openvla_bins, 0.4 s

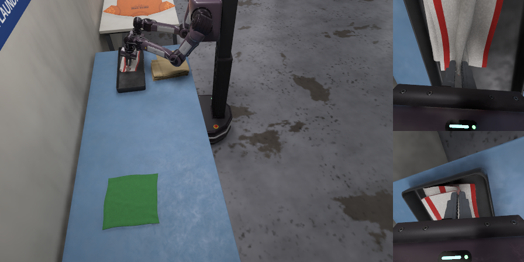R -501 -697 1846, -28 57 77, 96 21 19, 3. L -517 -507 1693, -28 57 77, 96 21 19, 10. Base. Camera 1105, 0 -60 -80

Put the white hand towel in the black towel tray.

128 128 128 128 128 128 7 133 128 128 128 136 122 76 128 128 128
